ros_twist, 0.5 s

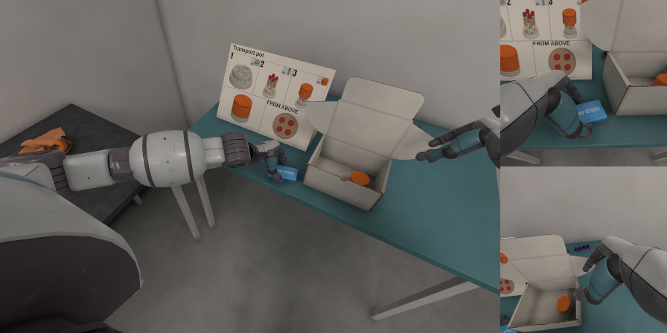R 676 -154 263, 19 54 -82, 94 -35 -1, 27, tips 21 26 153, 22 91 155, 8 54 93. L 632 190 21, 11 -49 -86, -97 -23 1, 36, tips 22 -19 154, 22 -97 155, 9 -55 93. Base. Head 29 50. Camera 122 37 673, 56 31 -77, 48 -88 0

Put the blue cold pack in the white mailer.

right_twist: {linear: {x: 0.000, y: 0.000, z: 0.000}, angular: {x: 0.00, y: 0.00, z: 0.00}}
right_gripper: {position: 0.027}
right_thumb: {thumb_x: 0.000, thumb_y: 0.000, thumb_z: 0.000}
right_index: {index_x: 0.000, index_y: 0.000, index_z: 0.000}
right_middle: {middle_x: 0.000, middle_y: 0.000, middle_z: 0.000}
left_twist: {linear: {x: 0.000, y: 0.000, z: 0.035}, angular: {x: 0.00, y: 0.00, z: 0.00}}
left_gripper: {position: 0.016}
left_thumb: {thumb_x: 0.001, thumb_y: -0.036, thumb_z: -0.006}
left_index: {index_x: 0.004, index_y: 0.039, index_z: -0.006}
left_middle: {middle_x: 0.001, middle_y: 0.002, middle_z: -0.008}
cmd_vel: {linear: {x: 0.000, y: 0.000}, angular: {z: 0.000}}
head: {pan: 0.00, tilt: 0.00}
